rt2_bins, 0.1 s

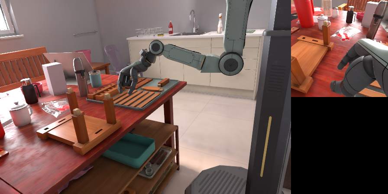R 487 289 139, -10 50 -86, 98 18 -1, 20, tips 20 29 148, 20 84 150, 8 52 89, -14 48 79. Base. Camera -255 902 469, 66 -66 -36, -73 -68 -9

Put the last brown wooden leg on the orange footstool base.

0 133 110 128 114 125 129 205 128 128 128 128 128 128 128 128 128 128 128 128 128 128 128
